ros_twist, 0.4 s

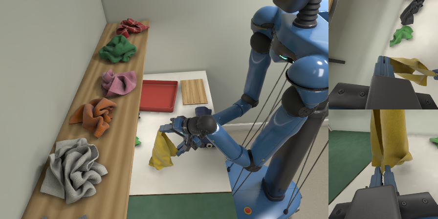R 515 103 870, 78 57 -28, 59 -81 0, 9. L 571 123 1071, 80 -37 -47, -56 -20 -80, 2. Base. Camera 497 844 1855, 6 -73 -68, -100 -1 -8

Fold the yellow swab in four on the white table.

right_twist: {linear: {x: -0.006, y: -0.004, z: 0.002}, angular: {x: 0.00, y: 0.00, z: 0.00}}
right_gripper: {position: 0.000}
left_twist: {linear: {x: 0.000, y: 0.000, z: 0.000}, angular: {x: 0.00, y: 0.00, z: 0.00}}
left_gripper: {position: 0.000}
cmd_vel: {linear: {x: 0.000, y: 0.000}, angular: {z: 0.000}}
